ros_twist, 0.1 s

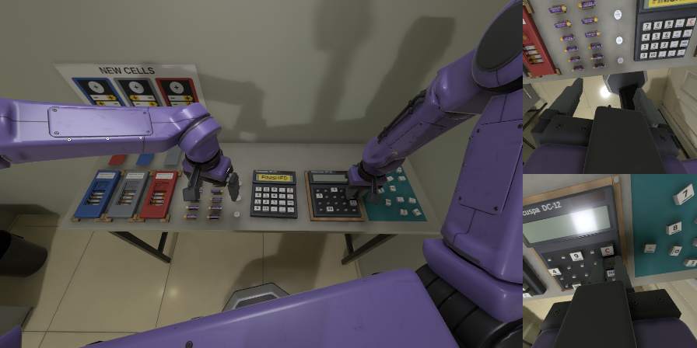R 381 -380 43, -1 0 -100, -21 -98 0, 19. L 408 44 182, 0 0 -100, -50 -87 0, 94. Base. Camera 120 -15 649, 55 -12 -83, -21 -98 0

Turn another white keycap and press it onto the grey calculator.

right_twist: {linear: {x: 0.000, y: 0.000, z: 0.000}, angular: {x: 0.00, y: 0.00, z: 0.00}}
right_gripper: {position: 0.034}
left_twist: {linear: {x: 0.000, y: 0.000, z: 0.000}, angular: {x: 0.00, y: 0.00, z: 0.00}}
left_gripper: {position: 0.094}
cmd_vel: {linear: {x: 0.000, y: 0.000}, angular: {z: 0.00}}
